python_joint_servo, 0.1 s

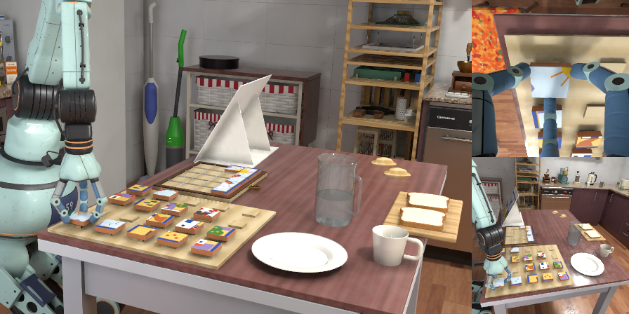R joints 48 16 127 17 30 -113, 228 -279 34, 0 1 -100, 63 78 0, 51, tips 0 -35 147, 30 18 146, -27 15 146. Torso joints 176. Base. Camera 852 -1445 527, -22 94 -26, 97 23 4
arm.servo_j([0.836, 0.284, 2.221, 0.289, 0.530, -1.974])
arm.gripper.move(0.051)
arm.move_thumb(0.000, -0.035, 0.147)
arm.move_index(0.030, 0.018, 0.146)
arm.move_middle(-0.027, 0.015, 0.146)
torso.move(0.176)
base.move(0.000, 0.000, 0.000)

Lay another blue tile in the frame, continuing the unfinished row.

arm.servo_j([0.819, 0.235, 2.225, 0.265, 0.570, -1.913])
arm.gripper.move(0.037)
arm.move_thumb(0.000, -0.029, 0.145)
arm.move_index(0.023, 0.011, 0.144)
arm.move_middle(-0.022, 0.013, 0.145)
